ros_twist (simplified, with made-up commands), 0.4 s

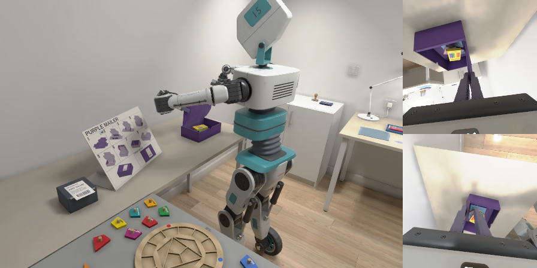R 582 -161 176, 9 39 -91, -97 -17 -17, 25. L 559 89 178, 17 -83 -53, 99 15 9, 7. Base. Camera -733 1110 734, 68 -61 -40, -65 -76 4

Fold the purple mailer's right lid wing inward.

right_twist: {linear: {x: -0.079, y: 0.059, z: -0.011}, angular: {x: 0.05, y: -0.27, z: 0.00}}
right_gripper: {position: 0.024}
left_twist: {linear: {x: 0.000, y: 0.002, z: 0.000}, angular: {x: 0.00, y: 0.00, z: 0.00}}
left_gripper: {position: 0.000}
cmd_vel: {linear: {x: 0.000, y: 0.000}, angular: {z: 0.000}}
